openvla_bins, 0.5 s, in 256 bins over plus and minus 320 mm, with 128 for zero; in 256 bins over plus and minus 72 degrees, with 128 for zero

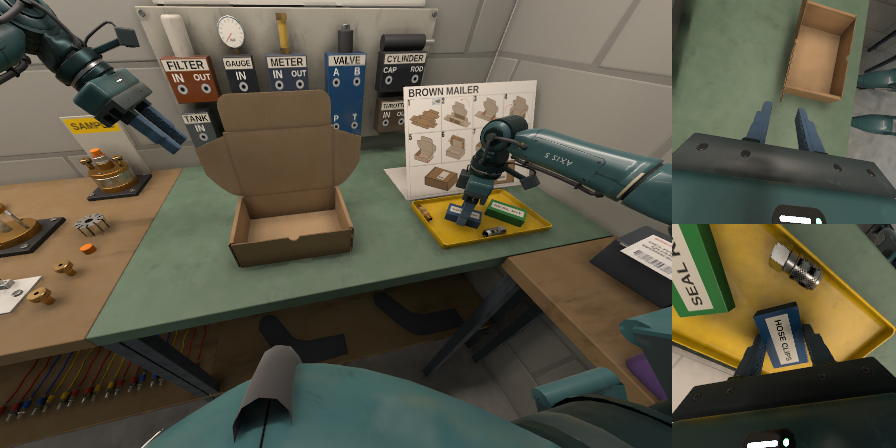R 335 -26 587, 1 74 67, -51 58 -63, 51. L -314 -161 437, 52 54 67, 21 68 -70, 34. Base. Head -13 42. Camera 396, 0 -74 -67

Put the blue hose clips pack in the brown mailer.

128 122 122 128 127 127 108 128 128 128 128 128 128 78 128 128 128 128 128
